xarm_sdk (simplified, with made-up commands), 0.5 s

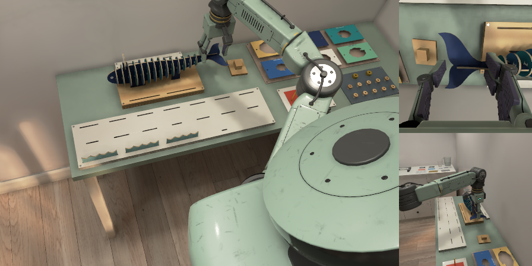R 812 -122 103, 0 0 -100, 0 100 0, 65. Base. Camera 48 266 971, 47 -24 -85, -31 -94 9
arm.set_servo_cartesian([811.5, -122.3, 102.8, -179.8, 0.2, -179.8])
arm.set_gripper_position(458)
base.move(0.0, 0.0, 0.0)

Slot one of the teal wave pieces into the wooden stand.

arm.set_servo_cartesian([812.4, -121.8, 122.8, -180.2, 0.2, -179.8])
